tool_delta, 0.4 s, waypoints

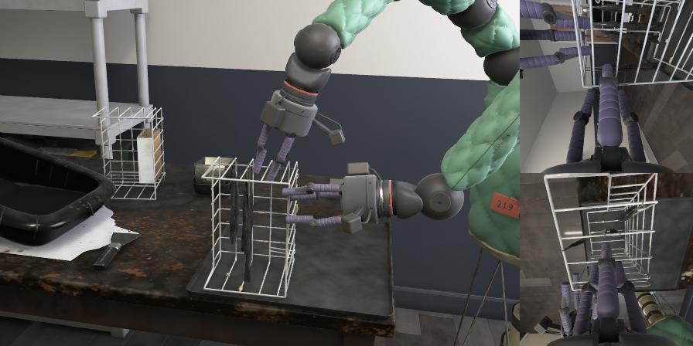R 20 324 964, -33 94 6, -29 -16 94, 28. L 64 357 891, -96 16 25, 26 85 46, 45. Camera 555, 1 32 95, 100 -2 0

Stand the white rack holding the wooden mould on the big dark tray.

R500500444 L472483403
